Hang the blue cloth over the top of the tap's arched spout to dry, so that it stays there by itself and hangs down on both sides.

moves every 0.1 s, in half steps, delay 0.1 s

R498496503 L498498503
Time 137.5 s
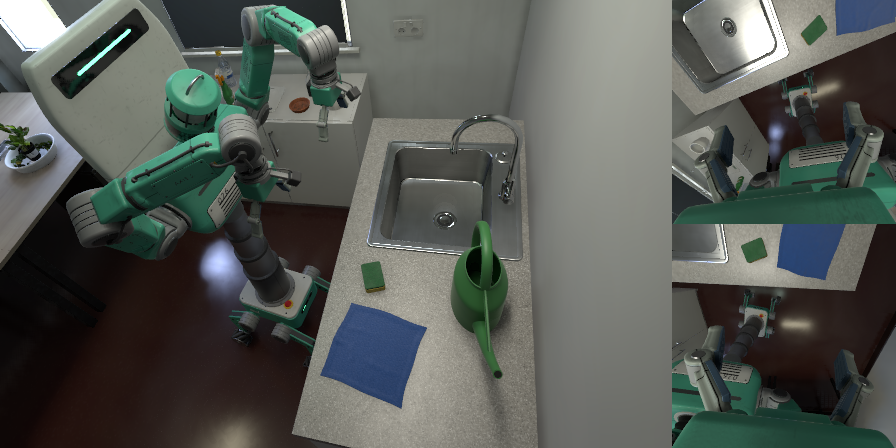C552 R432680395500600501461501408116e351649379 L466682467500600500461500408116e420644537

B501496500
B503484500
B506468500
B509454500
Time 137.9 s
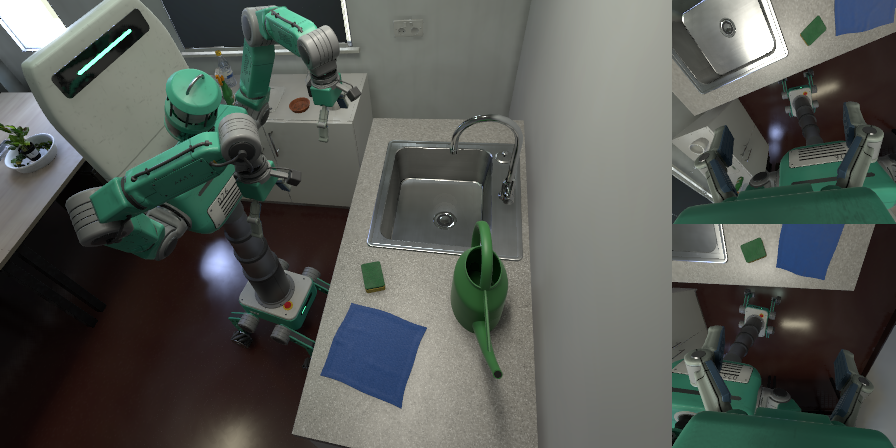C552 R432679394500600500461500408116e351649376 L466682466499600499461499408116e419644534

L488496472 B511445500
R488504472 B511441500
B511443499
B510451499
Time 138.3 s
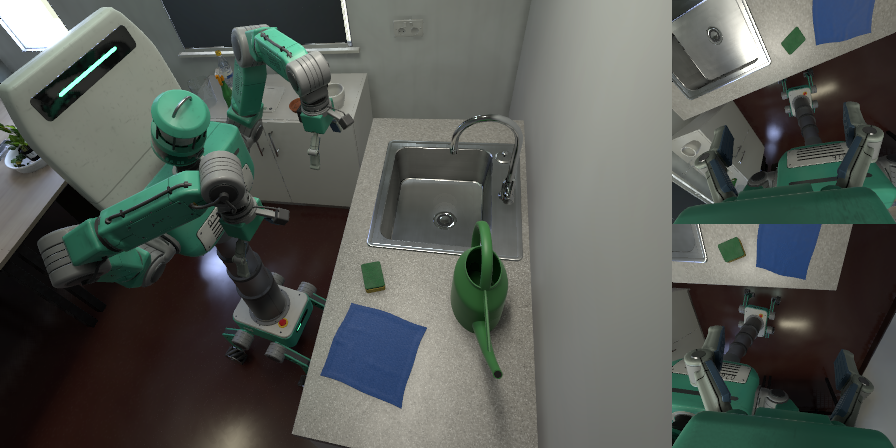C552 R426680367500600501461501408116e345649353 L460682439500600500461500408116e415645511

B508463500
B504478500
hold
hold
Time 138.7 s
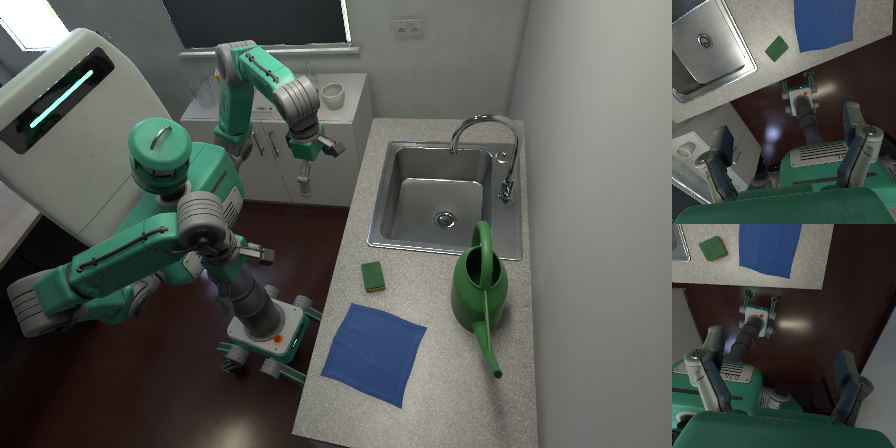C552 R422681351500600502461502408116e343649339 L457682422500600501461501408116e412644497

hold
hold
hold
hold
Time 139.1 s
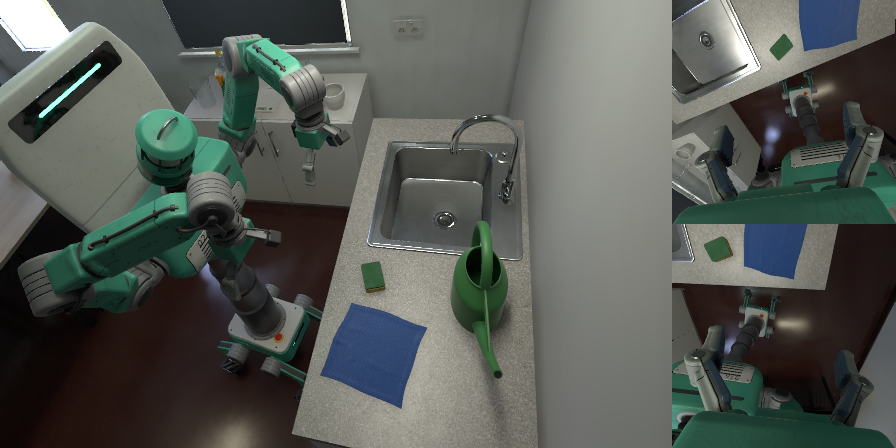C552 R425680359500600500461500408116e344648341 L459682430499600499461499408116e412644499

hold
hold
hold
hold
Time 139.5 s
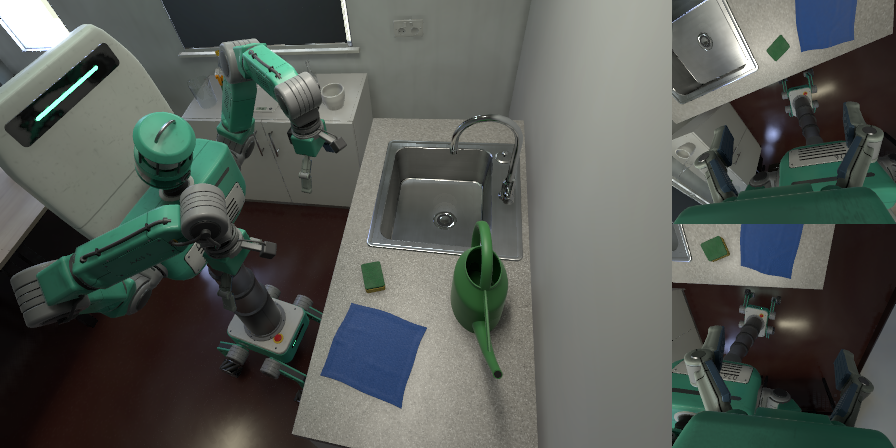C552 R423680353500600501461501408116e343649338 L457682425500600500461500408116e411644495

R506516509500492500495 L502518504500508500495 B500500500
R509538504500482500487 L503540495500518500487
R512562496500472500500 L504562481500528500500
R516576491500466500479 L503574471500534500479
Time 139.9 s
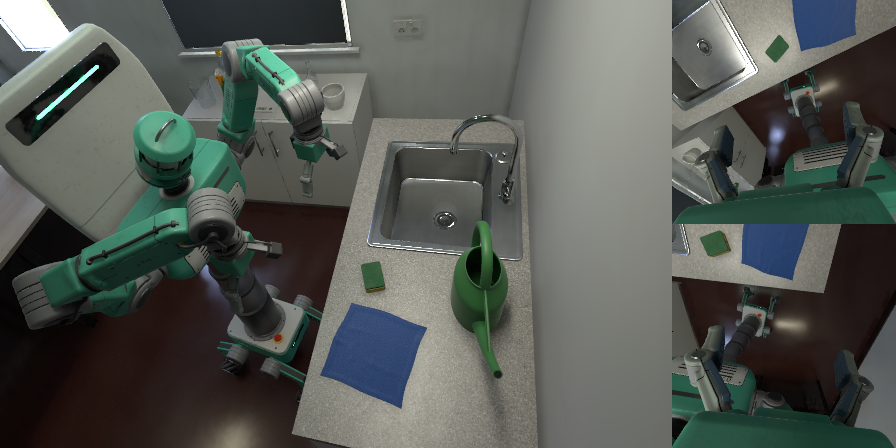C552 R424685354500600501469501405116e343650336 L458687424500600500454500411116e412645495

R516582494500464500500e522532464 L505582469500538500500
R517582497500464500492e524534466 L505580472500538500477
R517582497500464500500e524534468 L504580473498538499500
R517582497498464499491e527534472 L503582475498536499492
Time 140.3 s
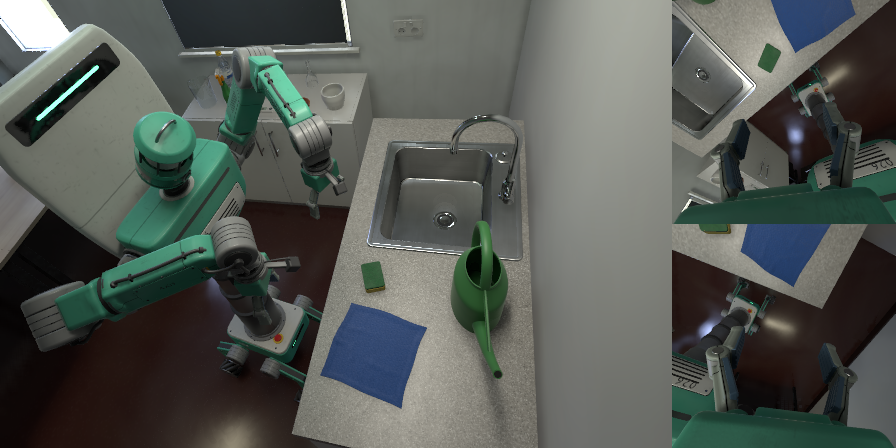C552 R428703352500600501495501400087e346656329 L459705417500600501432501427086e418649493

R517582497498462499500 L503582475499536502500
R517582500500462500492 L506582475499538502491
R518582498500464500500 L506582475498538499500
R517582497501464498492 L506582475498538499493e541542473
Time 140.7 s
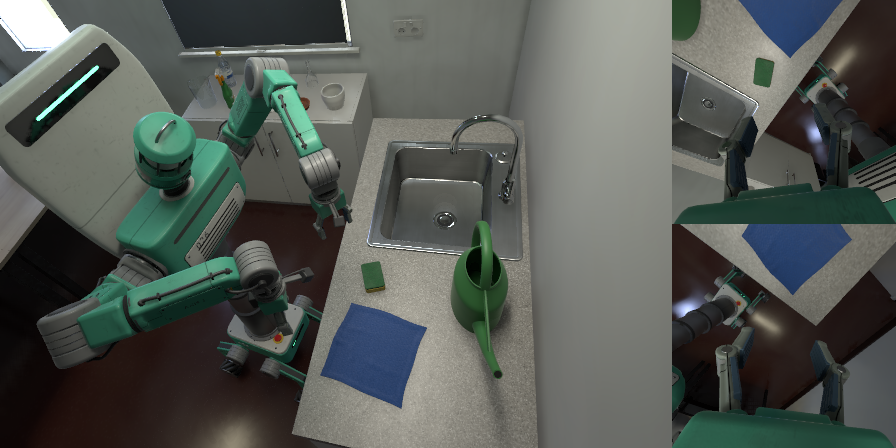C552 R432722351499600501522501402070e351662324 L460723411499600501414500448069e425655488

R515582496501464498500 L503580475500536500500e541546470
R517582497498464499493 L504582473500536500493
R517584497498464499500e537546482 L504584473498538499500
R517586497500464500494e537550482 L504584473498538499493
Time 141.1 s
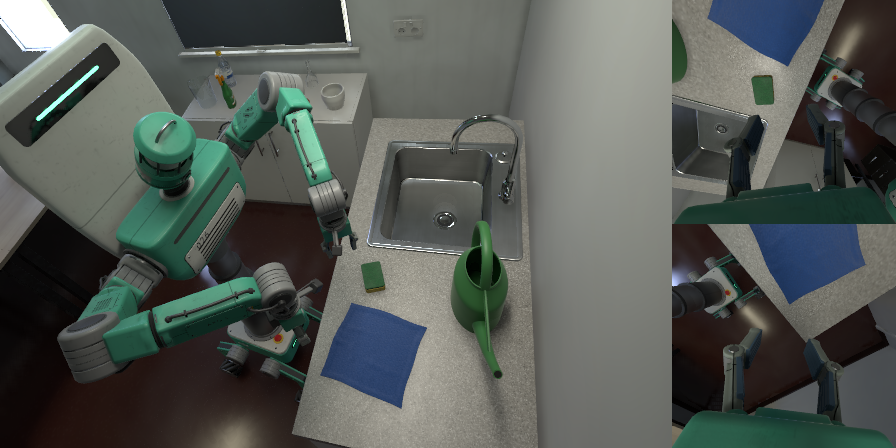C552 R436740350500600500547500412054e357670320 L462741405500600501404500473055e432663483

R517586497500464500500e537552485 L506586475498536499500
R517586497498462499494 L504586473500536500495
R517590497500462497500 L504588476500536500500
R517592497501464498500 L504590476498536499500
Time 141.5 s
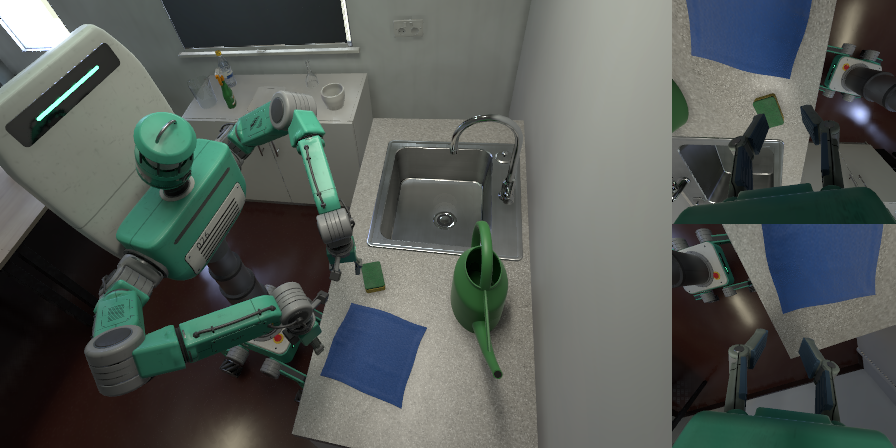C552 R440759348500600500569500427042e364680317 L463759398500600501400500500043e438673476

R514592498500466500500e537558492 L503592478498536499500
R514590498498468499500e538560495 L503590478498534499500
R513590499498470499500e536558498 L504590481500532500500
R513586499500472500500 L503586482500528500497
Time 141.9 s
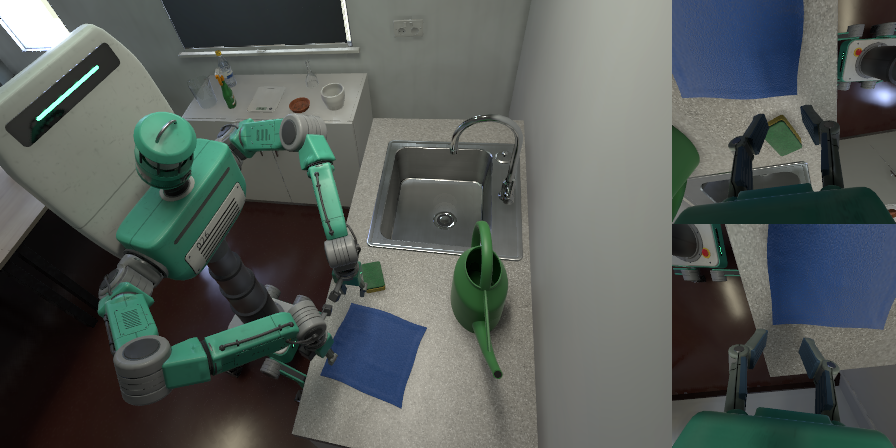C552 R444779347500600500584500446042e371690315 L464779393500600501403500525042e442686468

R509568501501476498500 L501568488498522499500
R504546501500484497500 L500546493498516499500
R499522502498492499500 L500522497498510499500
hold
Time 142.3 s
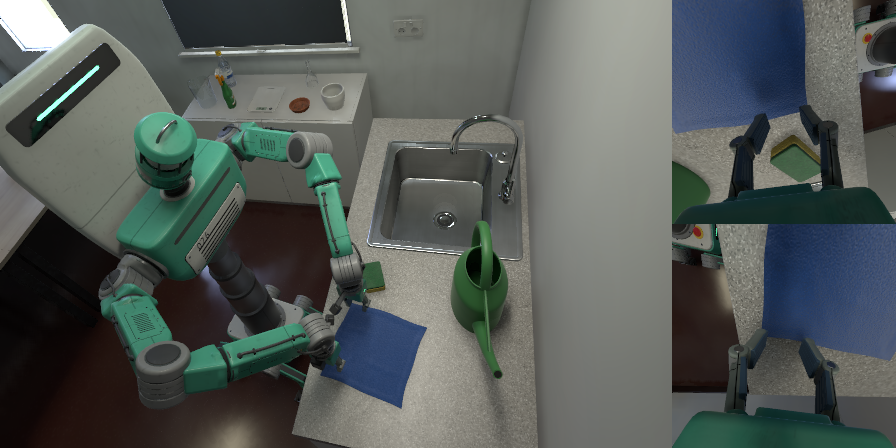C552 R446793346500600500591500460042e376699316 L465793390500600501408499540039e444698463

L499496504
hold
R499496502
hold
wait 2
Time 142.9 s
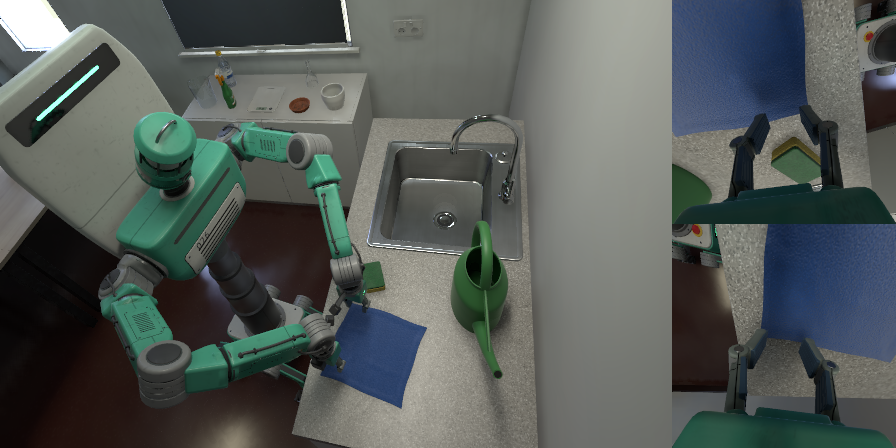C552 R446793346500600500592500460042e377699316 L465793390500600500408500540039e444698463

hold
hold
R498494506 L497494505
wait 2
R498496503
hold
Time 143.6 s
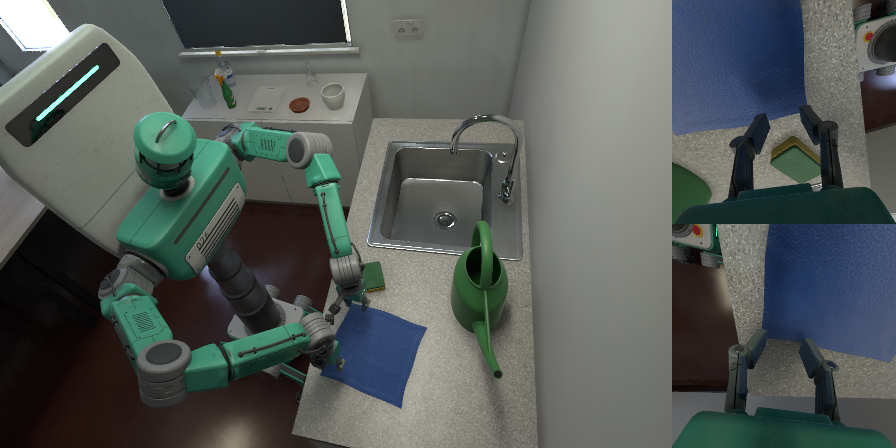C552 R445793347500600500592500460042e377699316 L464793390500600500408500540039e444698463

hold
R500512500 L499512504e507524497
R503530500 L502530504
R504546498500498500500 L505544503500498500500
R506548499 L504546501
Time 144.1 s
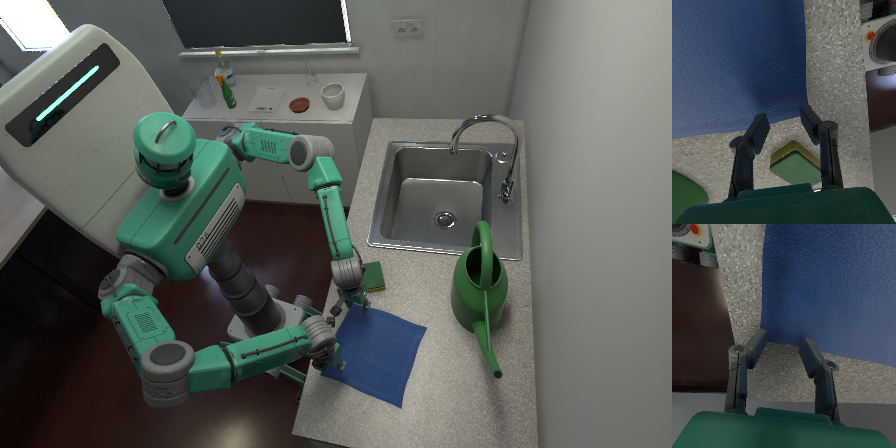C552 R446797346500600500592500460042e378701316 L465797390500600501408500540039e445701463

R500542500e513538499 L500540503
R499528502498500499489e508530499 L499528504500500500491
R499514502e506516502 L498514503
R498506503500502500490 L498506503498502499490
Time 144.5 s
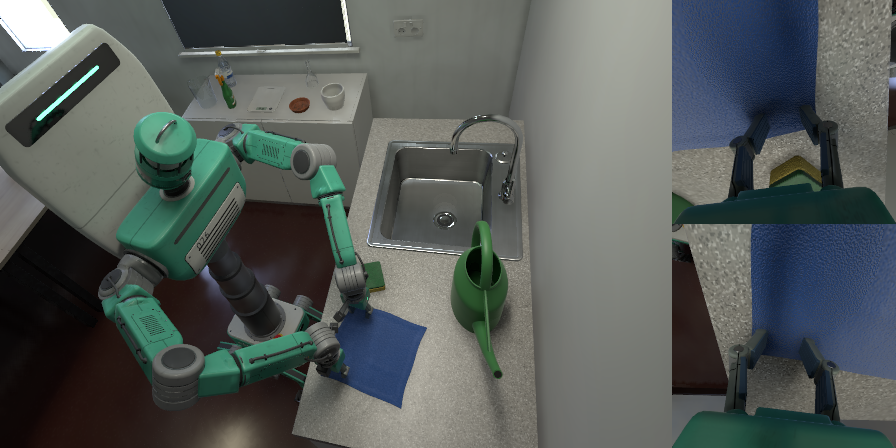C552 R446805346500600500592500461042e380706316 L466805390500600501408500539039e446706461

hold
L500506503500500500490
R499504502500500500490 L500506503500500500490
R497504500500500500490 L500504503500500500490
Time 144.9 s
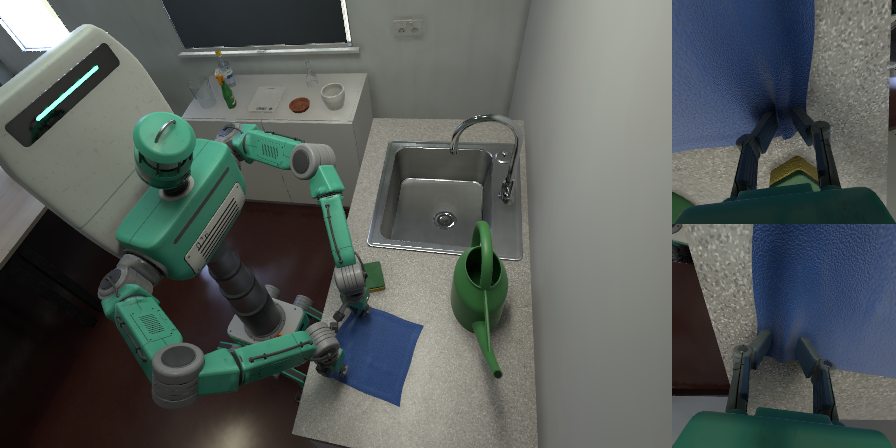C552 R447805346500600500591500460032e380706317 L465805390501600500408500540020e446707461

R497504500500500500490 L499504504500500500490
R499504502500498500490 L499504504500498500494
R499504502499498502490 L499504504500498500494
R499504502499498502490
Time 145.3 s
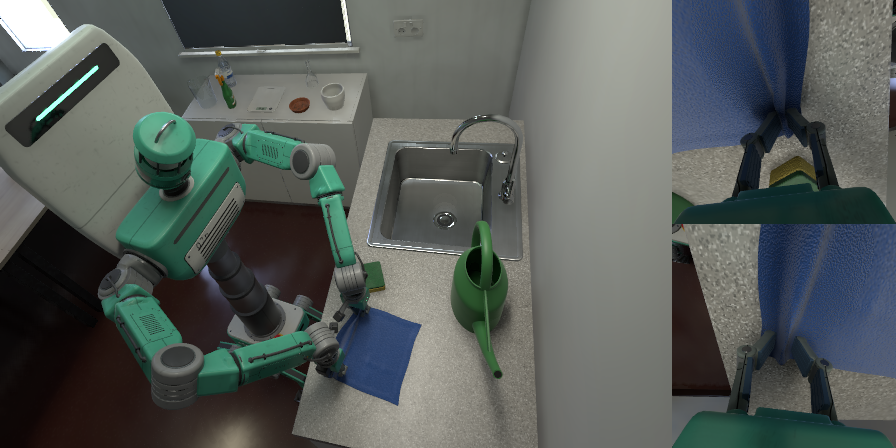C552 R446805346501600500592500460022e380706316 L466805390501600500408501539007e446707461

R499504502500500500490
R497504500500500500494
R497504500500500500494
hold
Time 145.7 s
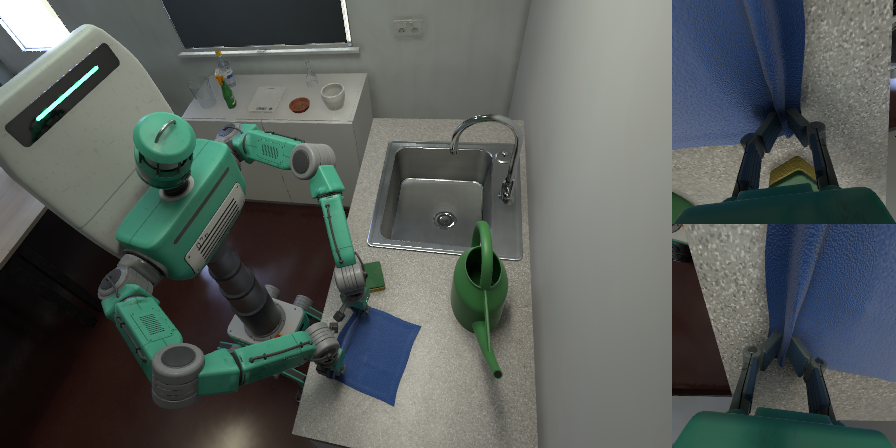C552 R447805346500600500592500461006e380706317 L466805390501600500408501539007e446707461

hold
R504484498498500499500 L504486501
R511464495498500496500 L511464498500502497500
R520434492497498493500 L522434493497502493500
R526412491497498493500e488470499 L526414491496502492500
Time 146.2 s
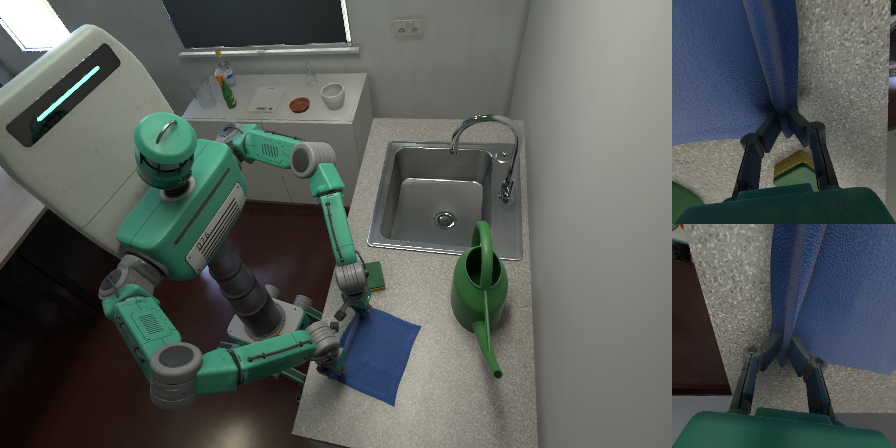C552 R448801345502600500592498461006e379705317 L468801389502600500408502540007e445705461

R528400491497498491500e487466501 L528400491494502491500
R528400491495498489500e488464504 L528398491494502491500
R529396496495496489500e488462506 L527396497495502489500
R527394504495496487500e489460509 L524396504494504488500
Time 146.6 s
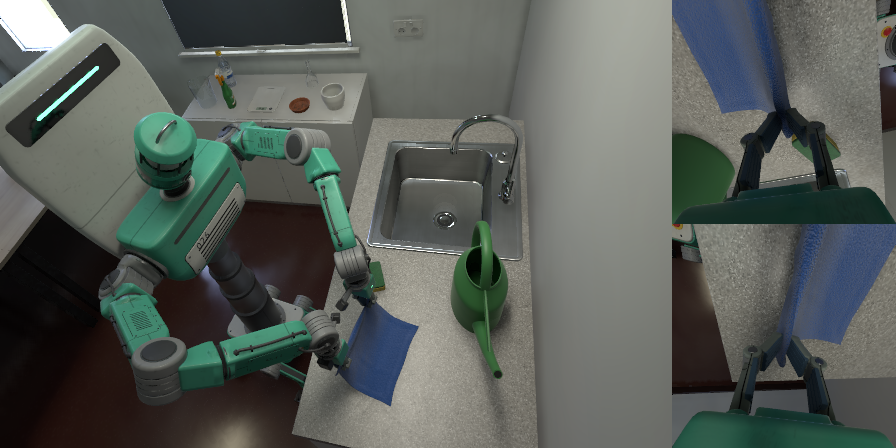C552 R455781343509600497592491462006e376696317 L474781387508600496409509541007e444695464

R521394515494496484500e488458511 L521396515493504485500
R517394524494496484500e487456515 L518394523491504484500
R516394533494496484500e487456518 L513394531491504484500
R513396541493496483500e486456520 L510396538491504484500e488440552
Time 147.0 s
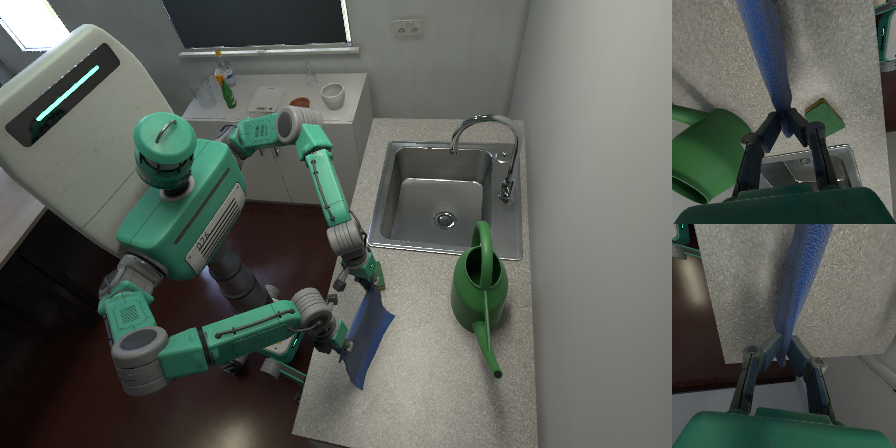C552 R459759345520598494592479466006e372686319 L478759389519598490412521543007e441681470

R510398546492496480500e486456520 L508398545491504482500e486440559
R507400549492496480500e487456522 L506400548491504482500
R505400552494494481500e487456525 L503400551491504482500
R504400557494494481500e486458527 L502400553491504482500
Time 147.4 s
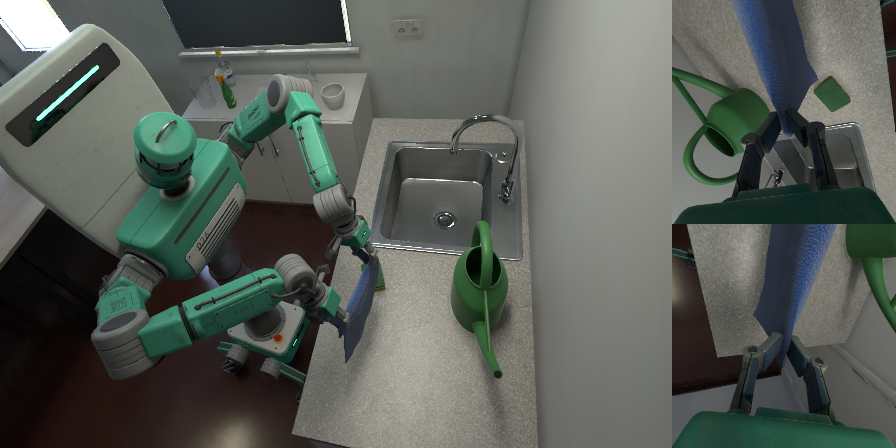C552 R462738354533594490589465470006e368676323 L480738398531594483417535543006e437667484

R503402558493494478500e487460530 L501402554491504482500
R502404557493494478500e487462532 L501402554491504482500
R502406553492496480500e490464532 L502406553491504482500
R505412549494496481500 L501414547491504484500
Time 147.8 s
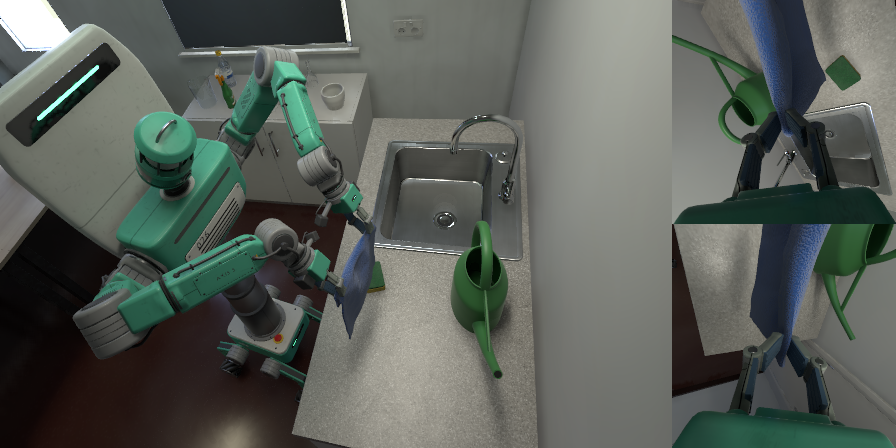C552 R462718366547587487584451476006e364666329 L481718409543587476424549543006e430655499

R504432539496496485500 L501434537494504488500
R502454526497498491500 L502454526496502492500
R501476513 L501476513
L499490504500500497500
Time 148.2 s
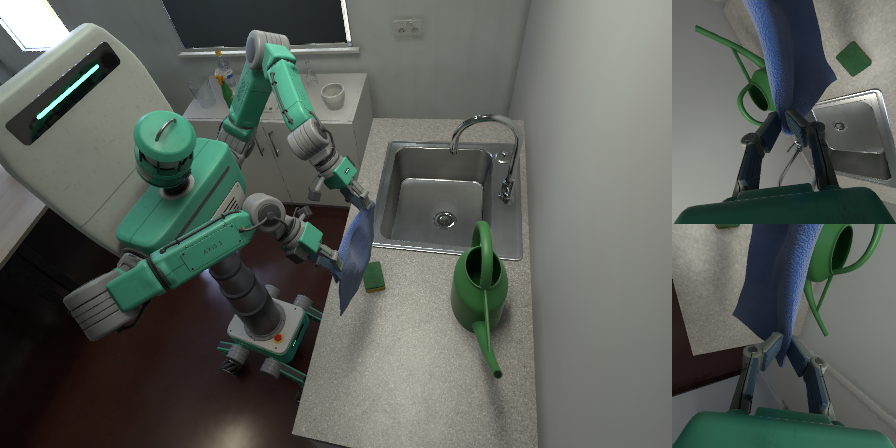C552 R463706373555582485579443479006e362660334 L481706416549582471429557542006e425650510

hold
hold
hold
hold
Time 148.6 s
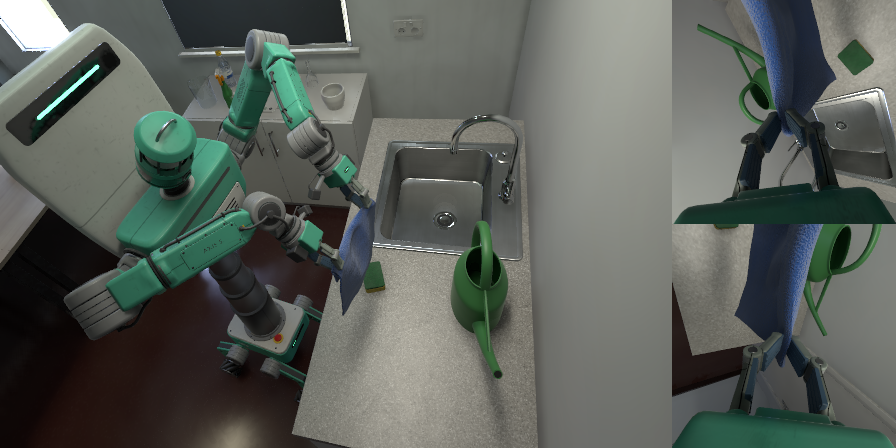C552 R463706373555582485579443479006e362660335 L481706416550582471430557542006e424649511

L496498499
R496498499
hold
hold
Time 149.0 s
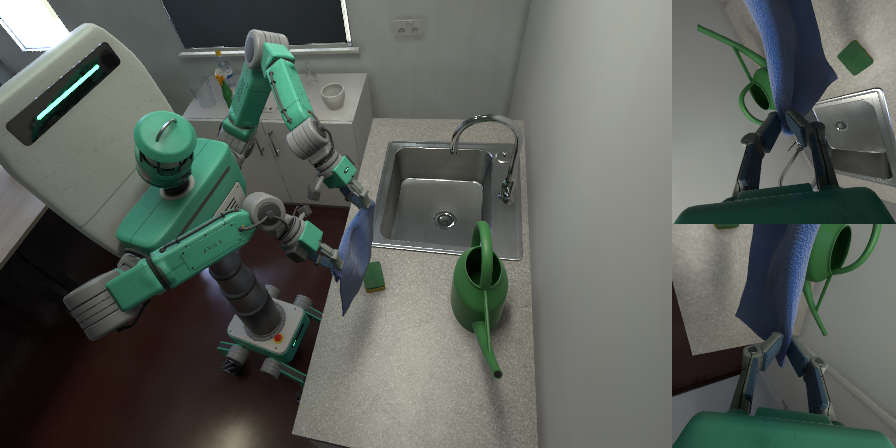C552 R463706373555582485579443479006e362660335 L481706416550582471430557542006e424649510

hold
hold
hold
hold
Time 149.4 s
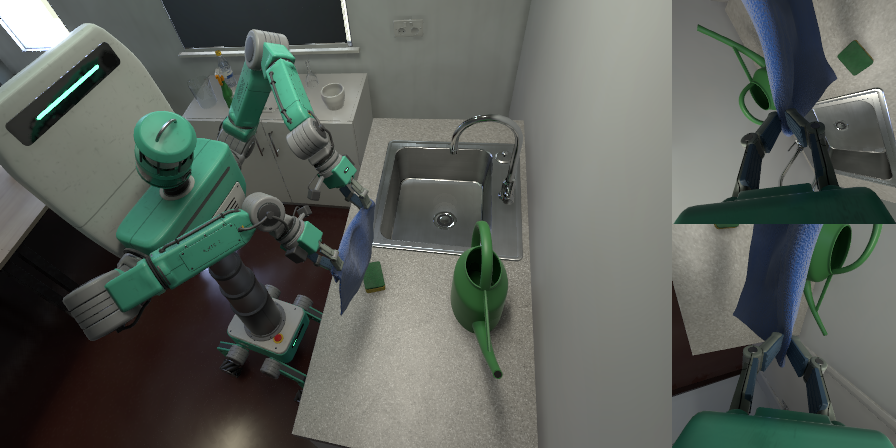C552 R463706373555582485579443479006e362660335 L481706416550582471430557542006e424649510

hold
hold
hold
hold
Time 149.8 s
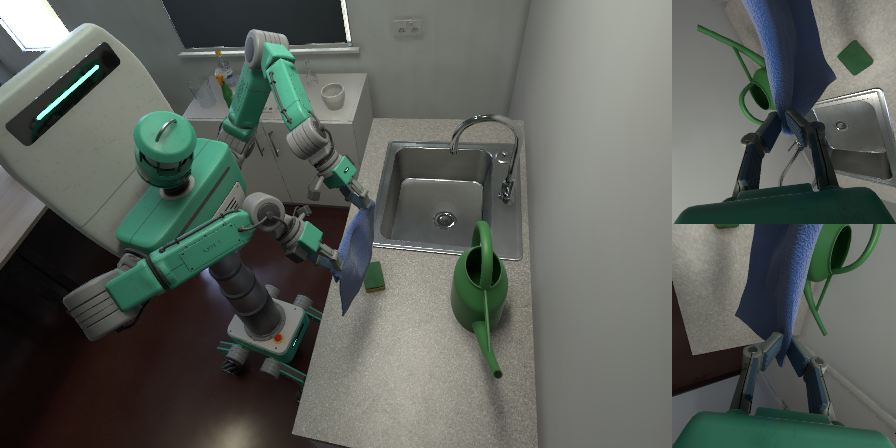C552 R463706373555582485579443479006e362660335 L481706416550582471430557542006e424649510

B501504501
B502511503
B503521505
B505532507
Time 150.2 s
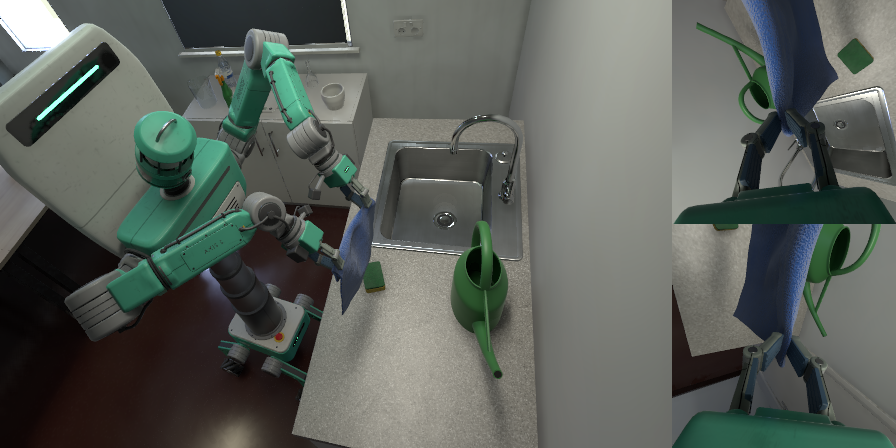C552 R464706374555582486579443479006e363660336 L482706417550582472430557542006e425649512

B506542509
B507549511
B508556513
R500496507498500499500 B510561515
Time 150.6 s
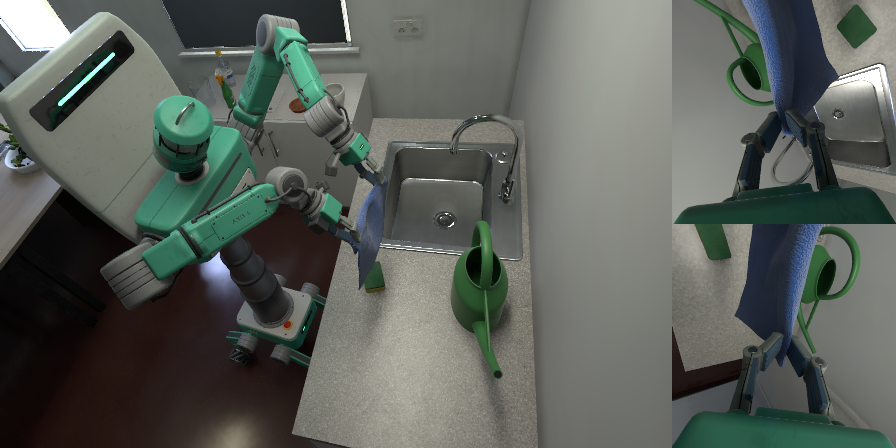C552 R476706395556582488580443481006e375659353 L493706438550582473428557540006e432649530

B510565516
B510567516
B510569517
B510570517
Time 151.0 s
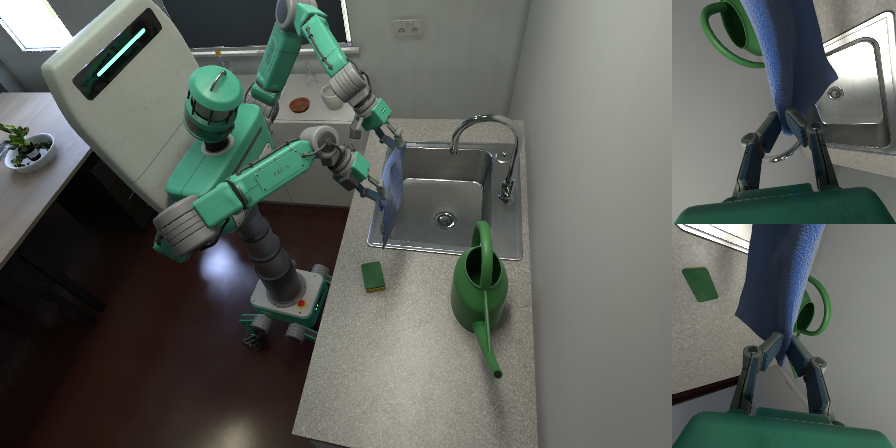C552 R493706425556582490581443485006e393659377 L508706469552582475427557536006e442649557

B510570517
B510567516
R496496502 B510563515
B509558514
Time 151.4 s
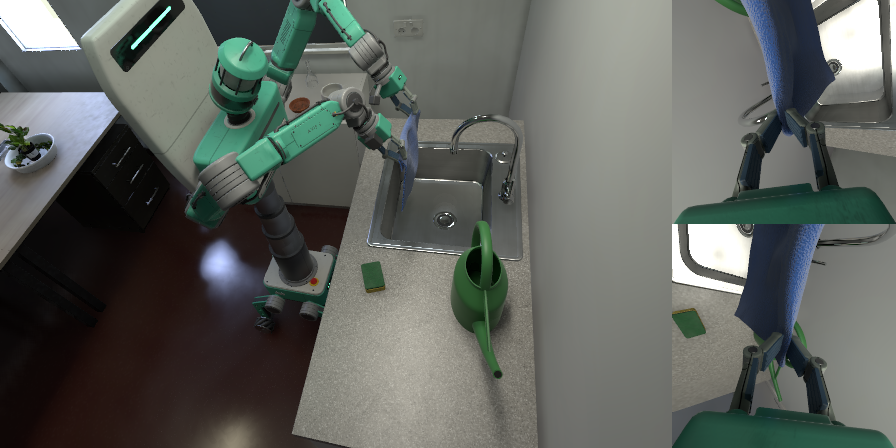C552 R509706458557582492581443489006e411660404 L521706503553582477425557533006e451649586

B507551512
B506543510
B505534508
B504525506
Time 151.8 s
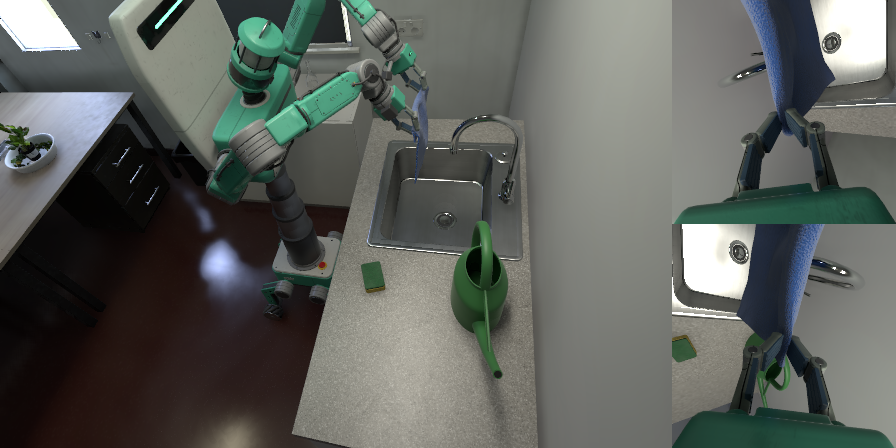C552 R519706483557582494582443492006e423660425 L530706528553582479424557530006e458649608

B503515504
hold
hold
hold
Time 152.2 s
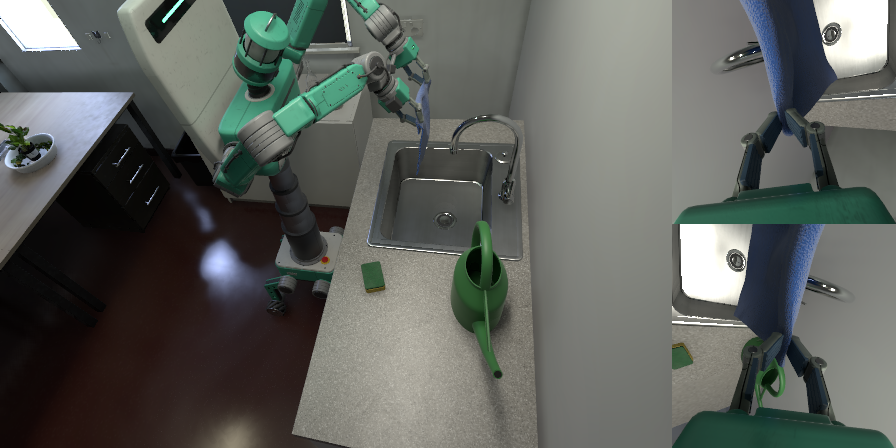C552 R522706488557582495582443493006e427660431 L532706533554582480424557530006e460649615

hold
hold
hold
R498496506 L500498507 B500500500
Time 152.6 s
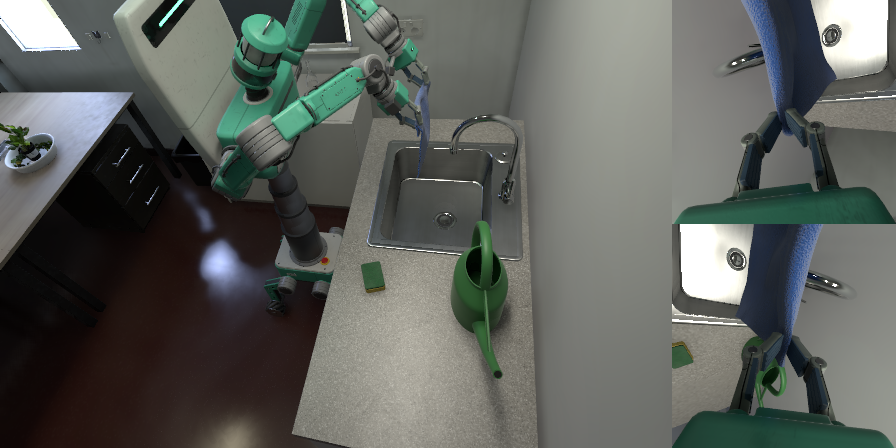C552 R521706486557582495582443493006e428660432 L532706531554582480424557530006e460649615

hold
hold
R497498498
hold
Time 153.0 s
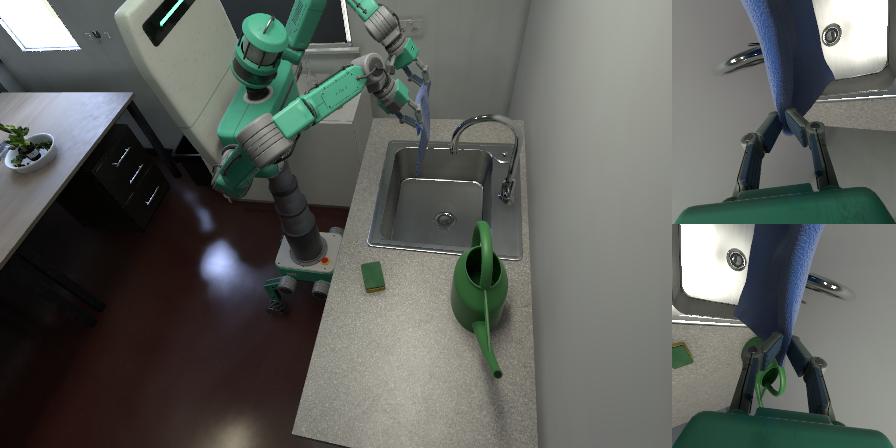C552 R522706487557582495582443493006e428660432 L532706532554582480424557530006e460649616

hold
hold
hold
hold
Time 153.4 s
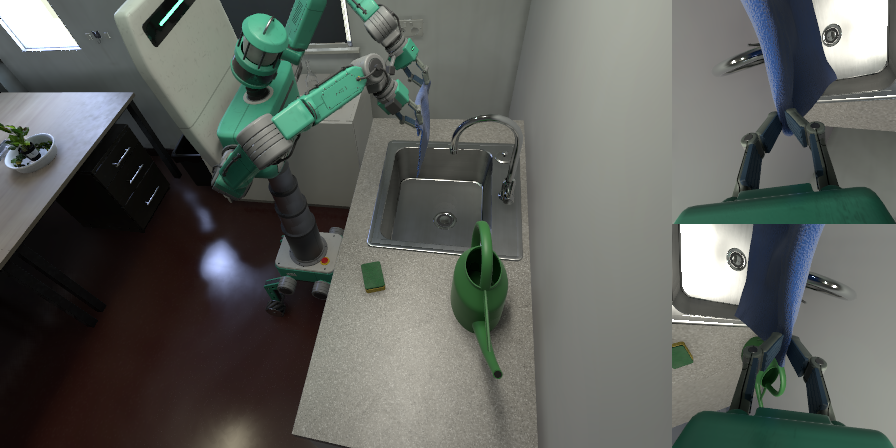C552 R522706487557582495582443493006e428660432 L532706532554582480424557530006e460649615

hold
hold
hold
hold
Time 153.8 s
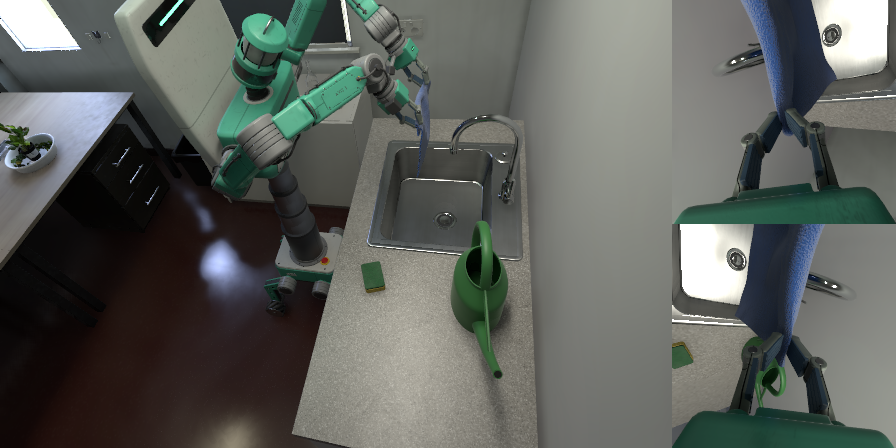C552 R522706487557582495582443493006e428660432 L532706532554582480424557530006e460649615

hold
hold
hold
hold
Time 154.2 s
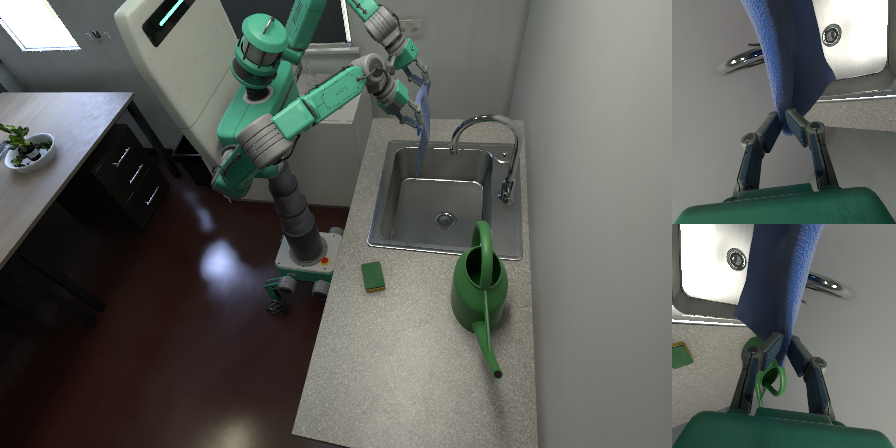C552 R522706487557582495582443493006e428660432 L532706532554582480424557530006e460649615

hold
hold
hold
hold
hold
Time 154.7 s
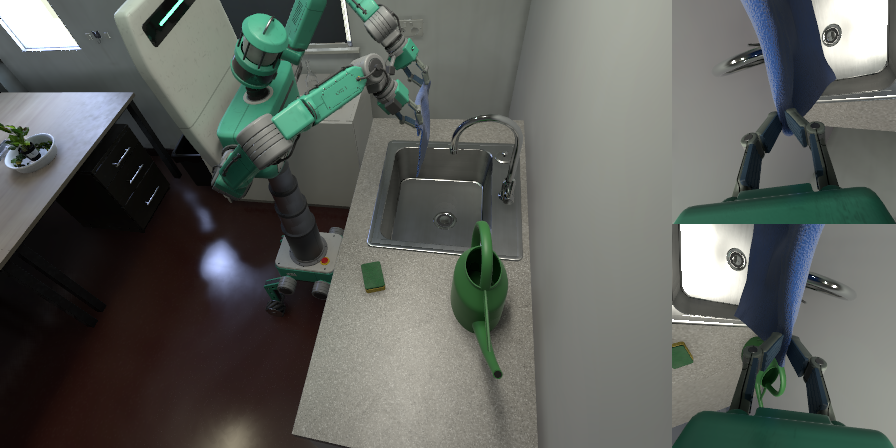C552 R522706487557582495582443493006e428660432 L532706532554582480424557530006e460649615

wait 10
R518494498501500496500 L517494497498500496500
R541492494499500492500 L541492494496502492500
R568492489498498486500 L568492489496502488500
R588490486498498482500e542526517 L590490487494504484500
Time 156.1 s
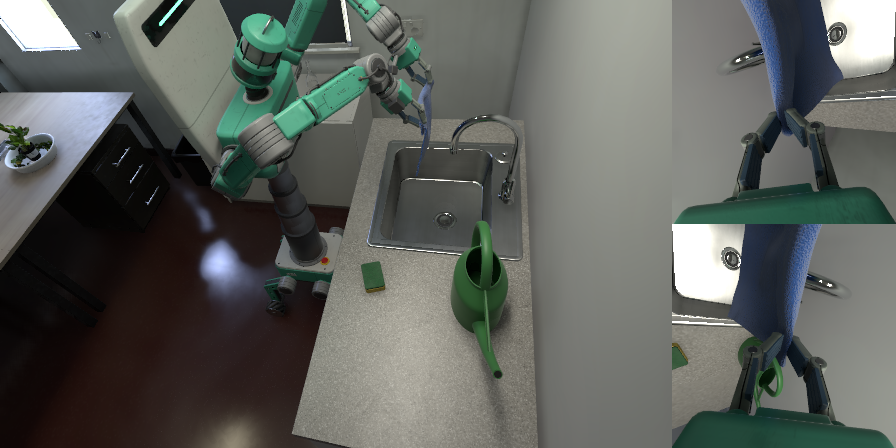C552 R525705486559580495580440493006e429660433 L536705531556580479425560529006e461650614

R598488485499498480500e548532519 L600488482493504483500
R601488485499498480500e549534524 L600488482492504480500
R598488485498496479500e548536526 L597490483492504480500
R594492485498496479500e548540526 L595492483492504480500
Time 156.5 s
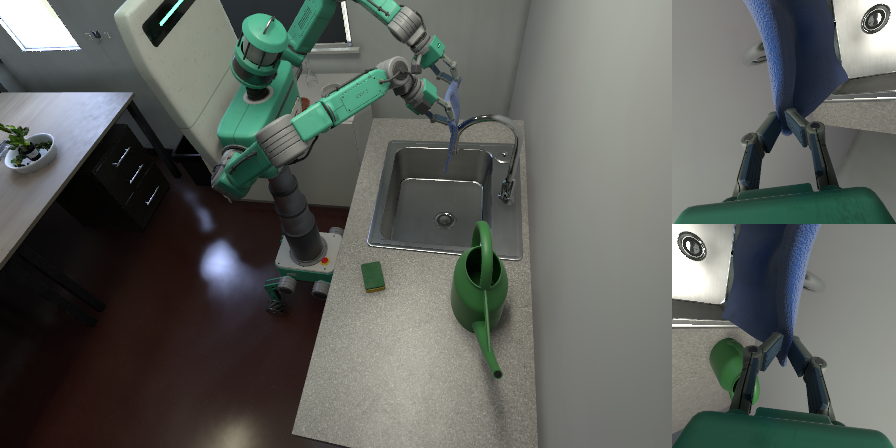C552 R546704483569573495572431494006e438665437 L556704528564572474433569528006e469656609

R590496482499496477500e547544523 L593496482491506482500
R587504483499496477500e547548523 L589502481491506482500
R583510482499494480500e547552520 L583510479491508482500
R577518483499492480500e547556520 L575518479491508482500
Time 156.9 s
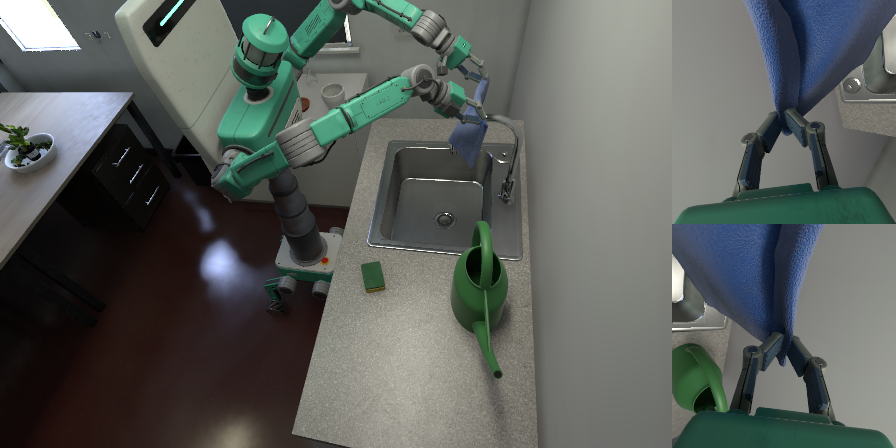C552 R565704479578562496562422497006e447673442 L576704524571563468443578526006e478666603

R567528488500492483500e542558517 L563528480493508483500
R551540497500492486500 L546540479495508487500
R532544503500492490500 L528544481496508492500
R517550507500492493500 L513550485496506495500
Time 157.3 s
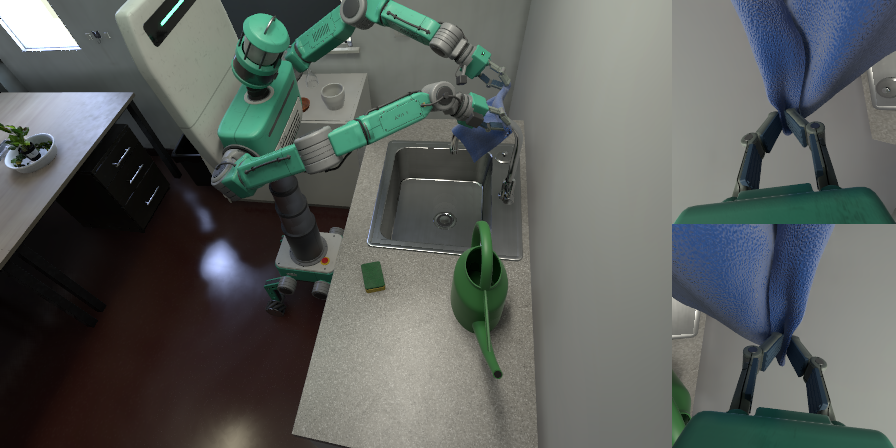C552 R581710477585553501553415500006e454683445 L591710519575553461453585526006e486677598

R506550509499494494500 L501550488498506496500
R502550511500494497500 L496550488498506496500
R500546510500496497500 L495546489500506497500
R501538508501496498500e516534501 L497538491
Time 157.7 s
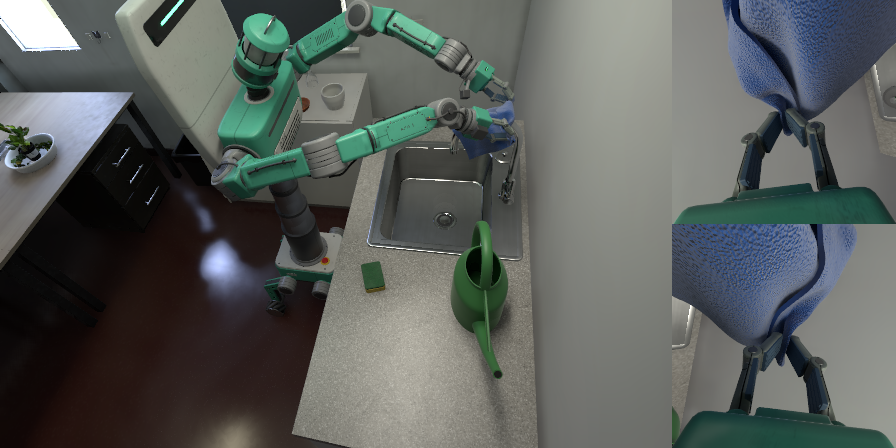C552 R584721478586551505550414503006e457688445 L593722516574551456457586526006e489682596

R499520504 L496520495
L494504498498502499500
L493496503
hold
